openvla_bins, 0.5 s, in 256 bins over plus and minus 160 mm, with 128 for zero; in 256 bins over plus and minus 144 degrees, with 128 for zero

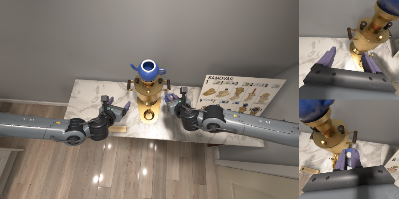R 108 -12 704, -22 -41 88, 96 -27 11, 17. L -148 14 701, 20 -46 86, 96 25 -10, 80. Base. Head 5 69. Camera 915, 0 -36 -93

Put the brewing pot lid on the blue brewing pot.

106 81 59 128 127 126 0 128 128 128 128 128 128 216 128 128 128 128 128
